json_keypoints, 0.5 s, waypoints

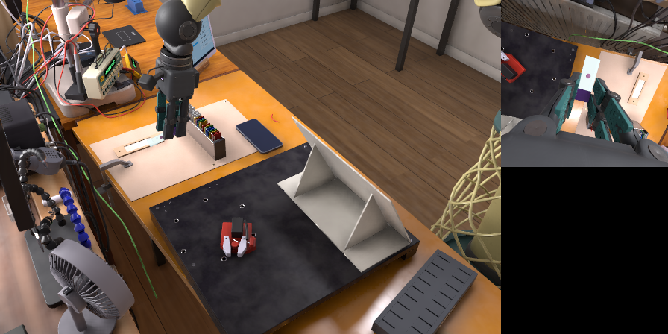R 790 -552 213, 19 -2 -98, -11 -99 0, 24. Base. Camera 1157 195 824, -46 -59 -67, -78 62 -1
{"arm": {"points": [767.0, -549.9, 330.9, 792.9, -530.6, 213.3, 787.9, -574.1, 213.2]}, "base": [0.0, 0.0, 0.000]}

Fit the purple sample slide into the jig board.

{"arm": {"points": [743.0, -730.9, 274.8, 768.3, -723.6, 157.3, 766.0, -743.4, 157.3]}, "base": [0.1, 0.1, 0.000]}
